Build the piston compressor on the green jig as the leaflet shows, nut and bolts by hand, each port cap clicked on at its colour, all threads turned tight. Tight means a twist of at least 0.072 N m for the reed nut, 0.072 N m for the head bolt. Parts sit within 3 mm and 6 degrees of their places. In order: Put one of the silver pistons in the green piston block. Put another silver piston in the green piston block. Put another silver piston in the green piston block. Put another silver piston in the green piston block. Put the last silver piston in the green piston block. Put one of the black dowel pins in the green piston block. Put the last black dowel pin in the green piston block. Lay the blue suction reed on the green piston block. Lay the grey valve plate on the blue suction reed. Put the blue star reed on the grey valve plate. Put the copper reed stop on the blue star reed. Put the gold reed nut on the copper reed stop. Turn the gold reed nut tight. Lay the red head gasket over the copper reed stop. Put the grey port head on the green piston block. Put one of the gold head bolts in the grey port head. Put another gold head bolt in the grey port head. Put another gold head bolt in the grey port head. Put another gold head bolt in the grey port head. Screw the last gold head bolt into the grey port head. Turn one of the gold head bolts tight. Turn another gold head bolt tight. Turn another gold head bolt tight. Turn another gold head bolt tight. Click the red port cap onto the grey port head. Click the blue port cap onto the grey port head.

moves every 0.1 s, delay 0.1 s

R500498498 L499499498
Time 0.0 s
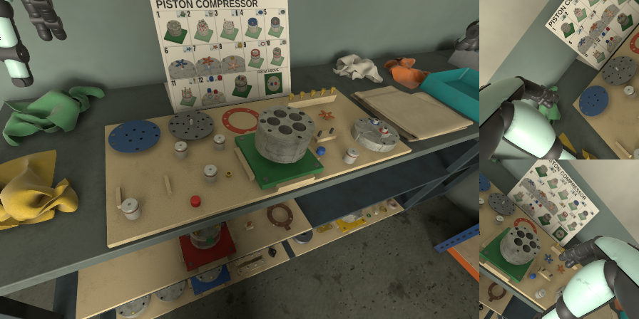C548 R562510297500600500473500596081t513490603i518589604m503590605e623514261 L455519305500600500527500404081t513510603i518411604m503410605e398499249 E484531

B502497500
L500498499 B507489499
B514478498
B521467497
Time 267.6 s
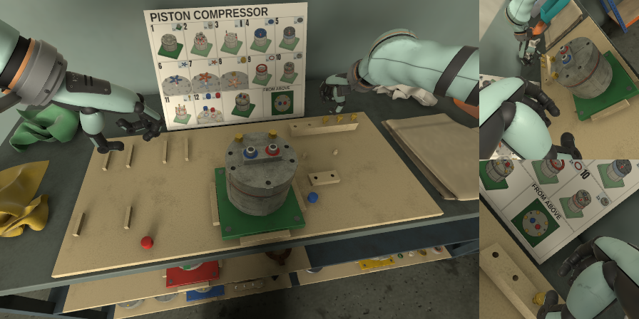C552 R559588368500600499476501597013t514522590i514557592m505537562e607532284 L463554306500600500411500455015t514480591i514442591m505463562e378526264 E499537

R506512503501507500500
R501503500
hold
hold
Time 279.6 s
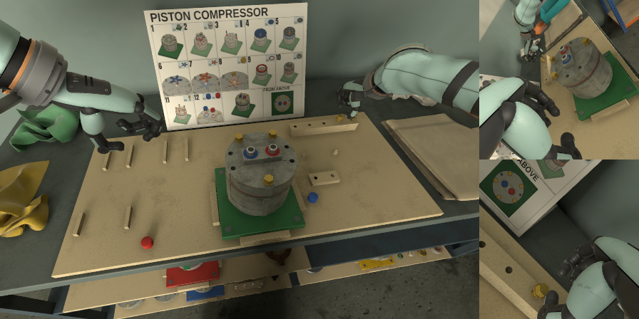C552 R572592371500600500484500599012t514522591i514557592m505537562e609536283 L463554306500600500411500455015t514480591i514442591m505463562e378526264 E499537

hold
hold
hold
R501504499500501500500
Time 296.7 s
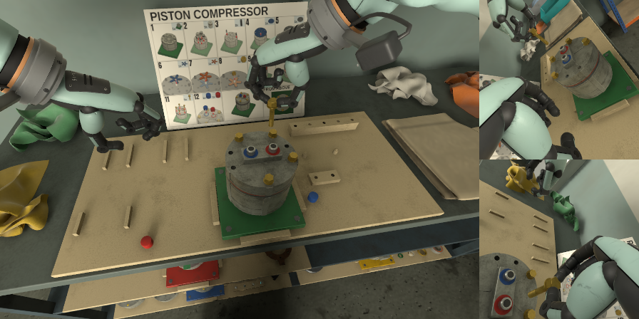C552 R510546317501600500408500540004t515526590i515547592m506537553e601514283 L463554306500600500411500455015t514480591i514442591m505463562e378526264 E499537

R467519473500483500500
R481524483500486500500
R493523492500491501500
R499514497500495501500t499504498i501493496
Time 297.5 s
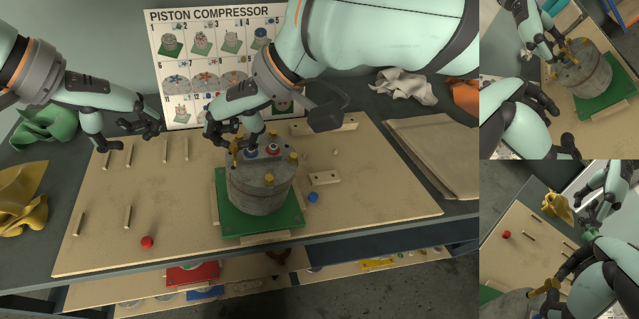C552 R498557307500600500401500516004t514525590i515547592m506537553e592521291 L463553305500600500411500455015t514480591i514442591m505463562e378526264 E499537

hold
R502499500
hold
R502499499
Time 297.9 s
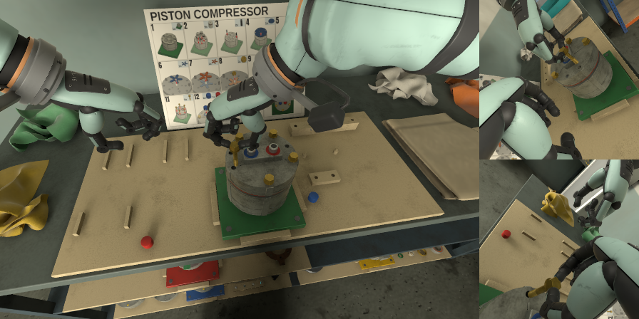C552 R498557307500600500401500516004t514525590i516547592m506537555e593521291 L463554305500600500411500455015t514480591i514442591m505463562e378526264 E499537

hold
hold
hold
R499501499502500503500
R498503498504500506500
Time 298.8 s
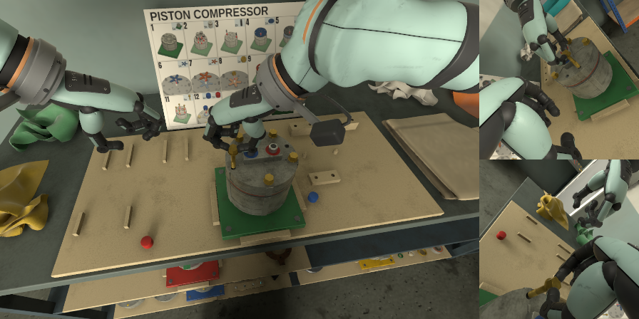C552 R497559307494600504401494516004t514525590i516547592m506537555e595524291 L463553305500600500411500455015t514480591i514442591m505463562e378526264 E499537

R501505499
R501504499
R501502499
hold
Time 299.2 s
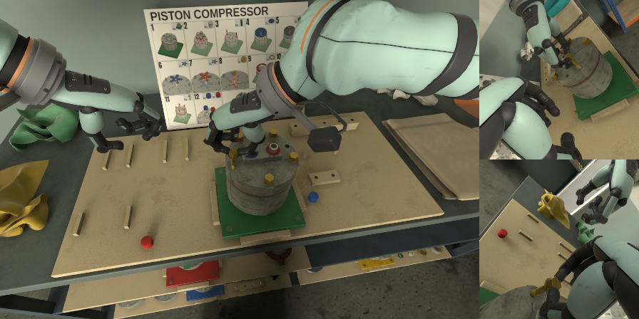C552 R497562308494600504401494516004t514525590i516547592m506537555e595525291 L463554305500600500411500455015t514480591i514442591m505463562e378526264 E499537

hold
hold
R500504498
R500510498
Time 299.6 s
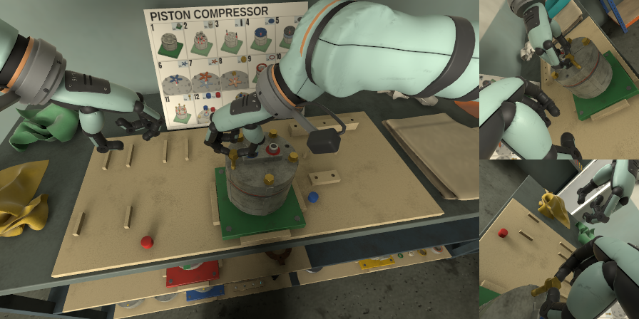C552 R497563308494600504401494516004t514525590i516547592m506537555e595526291 L463554306500600500411500455015t514480591i514442591m505463562e378526264 E499537

R501512499
R501511499
R500508499
R500505499
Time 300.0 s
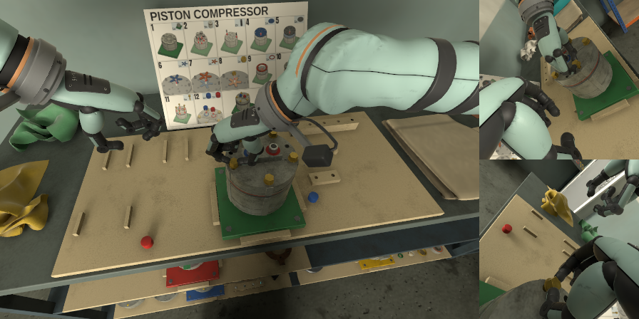C552 R497568307494600504401494516004t514525590i516547592m506537555e595529291 L463554305500600500411500455015t514480591i514442591m505463562e378526264 E499537

R501501499498500497500
R502498498496500494500
R501498498497500496500t500502499i501494497
Ri501493497m500500499
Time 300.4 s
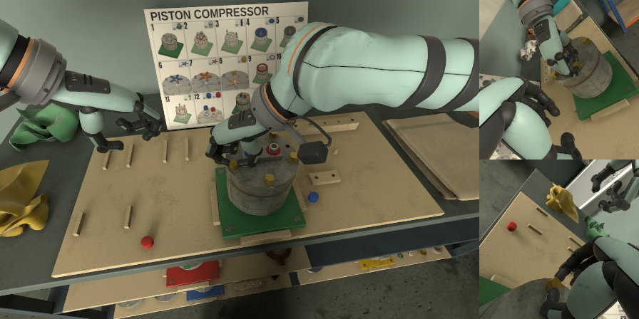C552 R498569307499600500401499516004t514525590i515547592m506537555e594528292 L463554305500600500411500455015t514480591i514442591m505463562e379526264 E499537

Ri501494497
hold
R502498499500504500500
R502498499500523499500t500503498i502493496
R503499499500544499500t500504498i502492496m500500499
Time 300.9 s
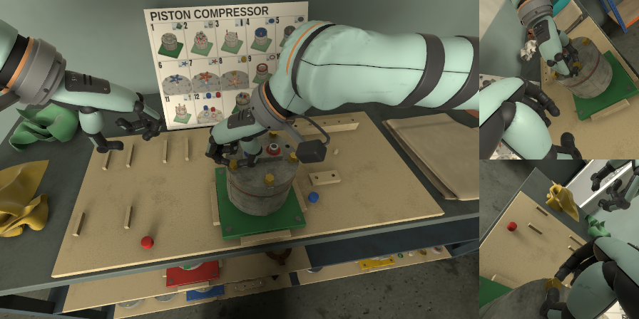C552 R498569307500600499403500524004t514526590i515547592m506537554e593524292 L463554305500600500411500455015t514480591i514442591m505463562e379526264 E499537

R503498498500553500500t499505498
R503498497501554500500t500505498
R502498497501553500500
R501498497501548500500t501504498i500493496
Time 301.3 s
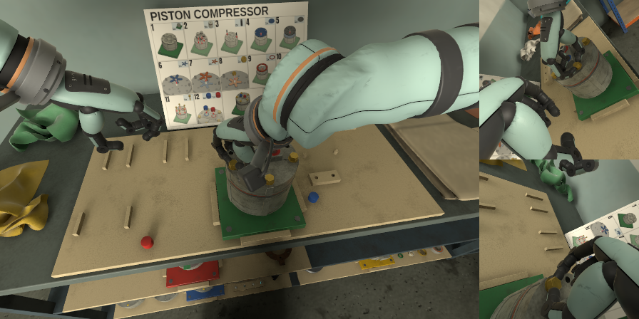C552 R498569308501600499440501580004t513526590i517547592m506537553e587513291 L463554305500600500411500455015t514480591i514442591m505463562e378526264 E499537

R501498497501531500500t500501499i499498499
R500498497501510500500t500499500i500501500
R500498498500481500500t500498500i500501500
R500499499500457500500t500497500i500502500
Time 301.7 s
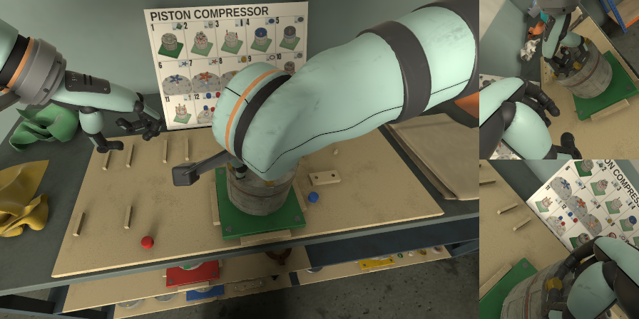C552 R499569307500600500482500598005t513526590i516548592m506537553e575502290 L463554305500600500411500455015t514480591i514442591m505463562e379526264 E499537

R501499500500447500500t500497500i501502500
R501499500500445500500t502503500i499499499m500499509
R500499500500447501500t502505500i499499499
R499498499500452502500t501505500
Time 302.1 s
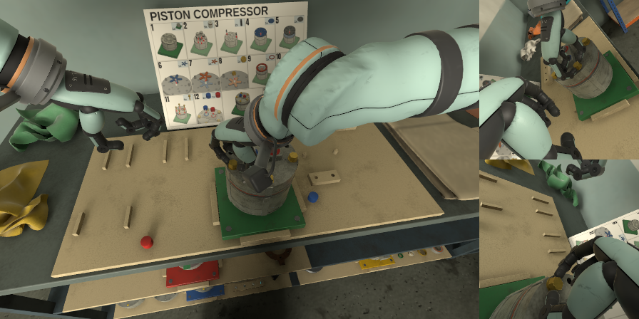C552 R498569307502600499421502561008t514523590i517551592m506537555e590518291 L463553306500600500411500455015t514480591i514442591m505463562e378526264 E499537

R499498499500469502500t500502500
R500498499500490501500t500501499i500497499
R501499499500519500500t500504498i500495498m500500498
R501499499500543500500t501506497i501493497m500500497
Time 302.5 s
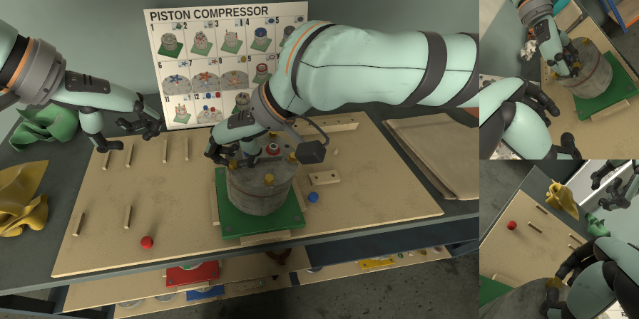C552 R498568307500600500402500519004t515526591i515550592m506536562e593526292 L463553305500600500411500455015t514480591i514442591m505463562e378526264 E499537

R502498498500553500500
R502498498500555500500t500506497i501493497m500500497
R501498498501553500500
R501498498501548500500t500505498i501495498
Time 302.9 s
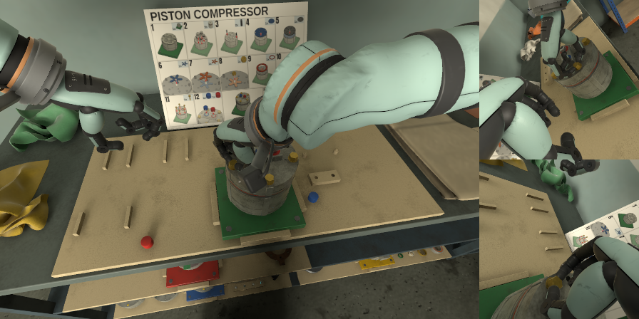C552 R499569307500600499440501580003t515527590i515549591m506536559e586512291 L463554305500600500411500455015t514480591i514442591m505463562e378526264 E499537

R501498498501531500500t500502499i500498499m500500501
R500498498501510500500t501500500i500501500
R500498499500481500500t501499500i500502500
R500499500500457499500t501498500i500503500
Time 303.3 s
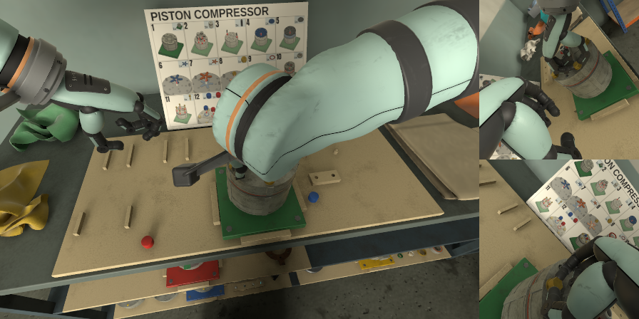C552 R499569307499600500482500598004t514526590i515549592m506536558e575501290 L463554306500600500411500455015t514480591i514442591m505463562e379526264 E499537

R501499500500447500500t500497500i500503500
R501499500500445501500t500501500i500497500m500500504
R500499500500447501500t500501500i501495500
R499498500501452501500t499500500
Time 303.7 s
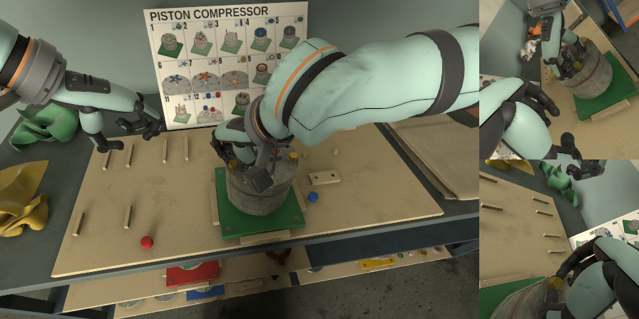C552 R498569307501600499421501561007t515524590i515552592m506536560e590517291 L463553306500600500411500455015t514480591i514442591m505463562e378526264 E499537

R499498499500469502500t500502499i500498498
R500499498500490501500t500504498i500496497m500500498
R502499498500519500500t501507497i501495496m500500497
R502498499500543500500t500504498i500497498
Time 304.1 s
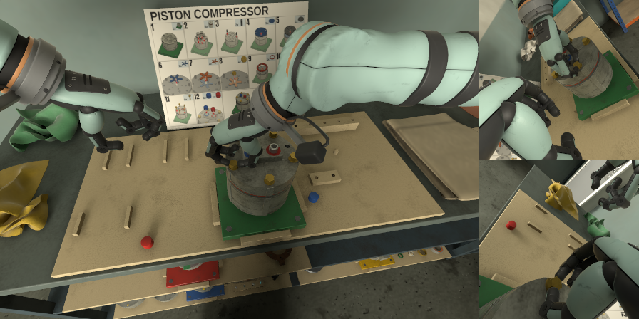C552 R498569307500600500402500519004t515526590i515549591m506536562e593525292 L463554305500600500411500455015t514480591i514442591m505463562e378526264 E499537

R502498498500553500500t500503499m500500497
R501498498500555500500i501496498m500500497
R501498498501553500500t501504499i501495498
R501498498501548500500t501503499i501496498
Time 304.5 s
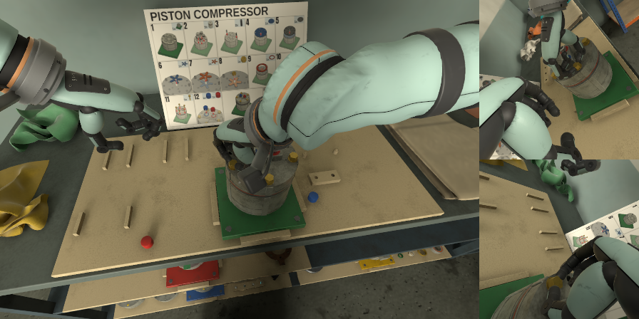C552 R498569307501600499440501580003t514527590i515549591m506536558e586511291 L463553305500600500411500455015t514480591i514442591m505463562e378526264 E499537

R501498498501532500500t500501499i500499499m500500501
R500498499501510500500t500499500i500501500
R500498499500481500500t500499500i499502500
R500498500500457500500t500498500i499503500
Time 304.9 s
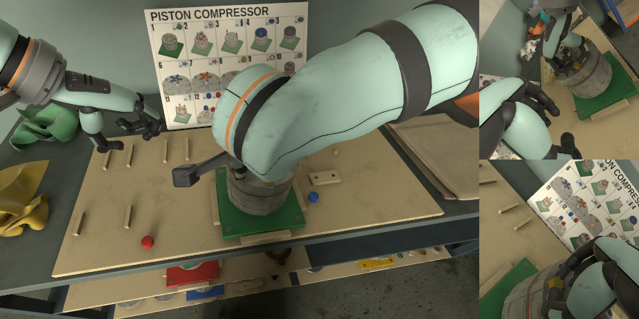C552 R499569307500600500481500598004t514526590i515549591m506536558e575501290 L463554306500600500411500455015t514480591i514442591m505463562e379526264 E499537

R501499500500448500500t500498500
R501499500501446501500t500500501i500497501m499500504
R500499500500447501500t501500501
R499498500500452501500i501495500
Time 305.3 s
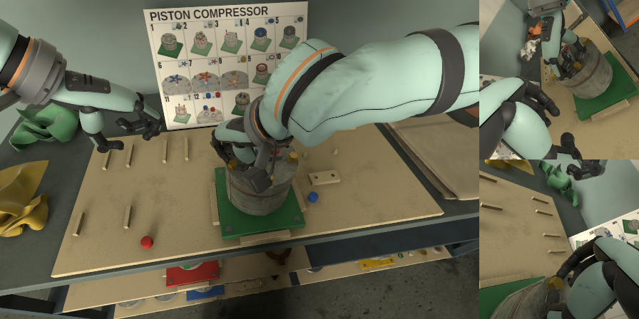C552 R498569307501600500421501561007t514524590i515552591m506536559e590516291 L463553306500600500411500455015t514480591i514442591m505463562e378526264 E499537

R499498499500469502500t501502499i501498498
R500499499500490501500t501505498i501497497m500500499
R501499499500519500500t501507497i501495496m501500497
R502499498500543500500
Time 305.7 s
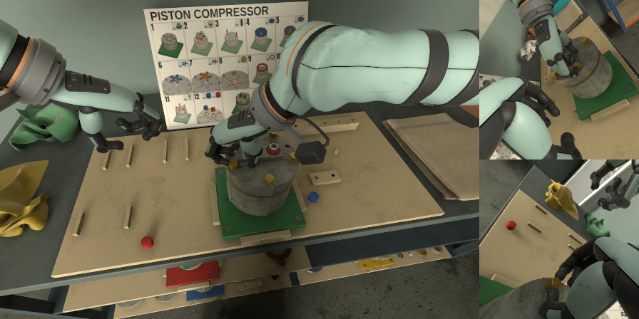C552 R498569307500600500402500519004t515526590i516549591m505536562e593524292 L463554305500600500411500455015t514480591i514442591m505463562e378526264 E499537

R502498498500553500500t500506498i501494498m500500497
R501498498500555500500m500500497
R501498498501553500500
R501498498501548500500t500504499i500495498
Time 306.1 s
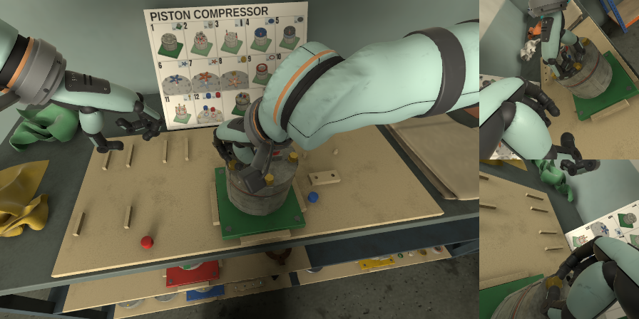C552 R498569307500600499440501580003t514527590i516549591m505536558e586510290 L463553305500600500411500455015t514480591i514442591m505463562e378526264 E499537

R500498498501531500500t501502499i500499499m500500501
R500498499501510500500t501500500i500501500
R500498499500481499500t501499500i500502500
R500499500500457499500t501498500i500502500
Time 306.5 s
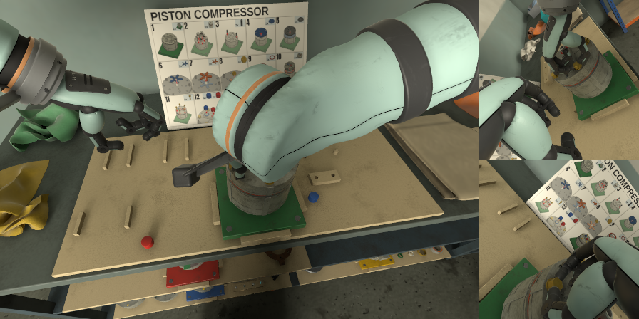C552 R499569307500600500477500597004t514526590i516549592m505536558e578503290 L463554306500600500411500455015t514480591i514442591m505463562e379526264 E499537

R501499500500447500500t500497500i500503500
R501499500500446501500t500501500i500497500m500500505
R500499500500447501500t500501500i500495500
R499498499500452501500t499500500
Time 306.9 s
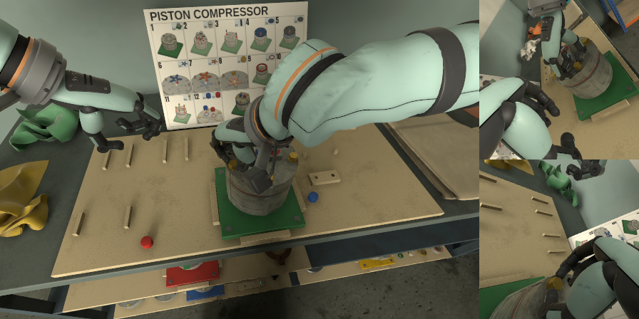C552 R498569307501600500421501561007t515524590i516551592m505536559e590515290 L463553306500600500411500455015t514480591i514442591m505463562e378526264 E499537

R499498499500469501500t500501499i500499498m500501501
R500499499500486501500t500504498i500497497m500500498
Rt501505498i501497497m500500497
Rt501505499i501497499
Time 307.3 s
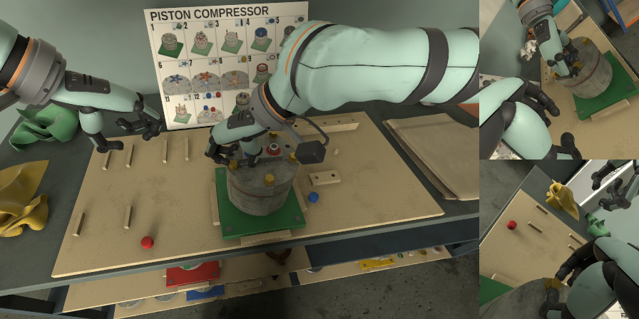C552 R498569307500600500401500517005t515525590i515549591m506537562e593523292 L463554305500600500411500455015t514480591i514442591m505463562e378526264 E499537

Rt500503499m500500497
Rt500503499
Rt500504499m500500497
Ri500496499
Rm500500497
R500499498t500505498
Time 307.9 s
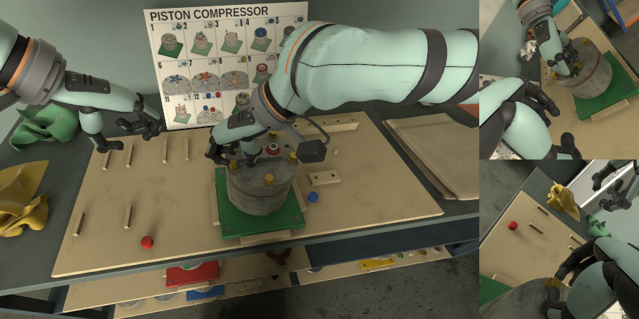C552 R498569307500600500401500516003t515527590i516548591m506536557e593524292 L463554305500600500411500455015t514480591i514442591m505463562e378526264 E499537

Rm500500498
Ri501496498m500501498
Rt501506498i501495498
hold
R501499499500512500500t501508497i501494497m500501499
R501499499500534500500
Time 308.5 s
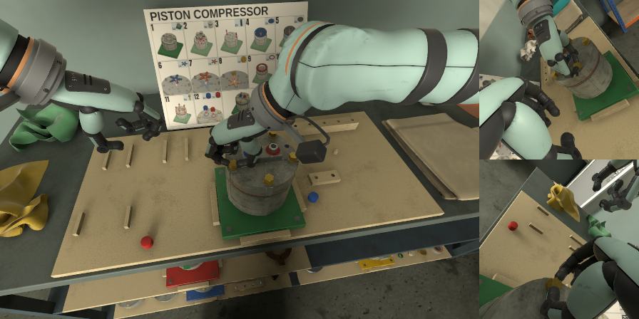C552 R498569307500600500401500516004t515527590i515548592m506537553e593524292 L463554305500600500411500455015t514480591i514442591m505463562e378526264 E499537

R502499498500549500500
R502499497500554500500
R501499498500554500500
R500499498500552500500
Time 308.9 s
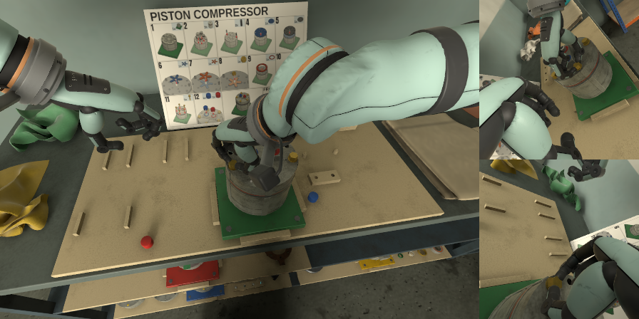C552 R498569307500600499432501573003t514528590i515549592m506538553e588511290 L463554305500600500411500455015t514480591i514442591m505463562e378526264 E499537

R500498498501540500500t501503499i501496499
R500498498501521499500t501500500i500500501
R500499499501495499500t500499500i500501500
R500499499500468499500t500498500i499502500
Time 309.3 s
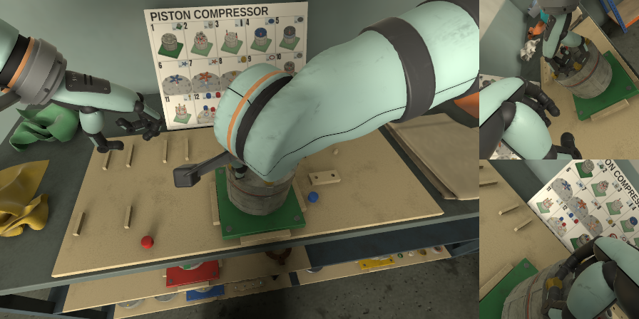C552 R499569307499600500483500598004t514527590i515549592m506538553e574499289 L463554306500600500411500455015t514480591i514442591m505463562e379526264 E499537

R501499500500451500500t500498500i500503499
R501499500500446500500t500497500i500503499 L502498499500501501500
R500499500500446500500t500501500i500498499m500498510
R499498499500448501500t501504499i501495499m500498509 L500499499500500500500
